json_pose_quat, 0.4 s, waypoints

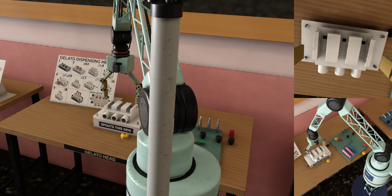R 434 -525 154, 0 1 -100, -100 1 0, 175. Base. Camera -177 715 765, 32 -86 -40, -93 -36 2
{"arm": {"position": [0.434, -0.525, 0.154], "rotation": [0.002, -0.703, 0.712, 0.004], "gripper": 0.175}, "base": [0.000, 0.000, 0.000]}

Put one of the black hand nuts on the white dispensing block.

{"arm": {"position": [0.434, -0.524, 0.154], "rotation": [0.002, -0.702, 0.712, 0.005]}, "base": [-0.006, 0.000, 0.000]}
